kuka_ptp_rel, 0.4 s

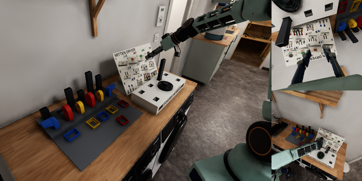R joints 24 30 29 90 25 29 -56, 711 83 286, 57 40 -72, -57 82 0, 52. Torso joints 425. Base. Camera -52 450 604, 76 -29 -58, -29 -95 9

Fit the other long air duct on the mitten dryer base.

PTP_REL {A1 -19.80, A2 0.25, A3 -10.80, A4 -4.70, A5 -10.58, A6 2.25, A7 19.76}
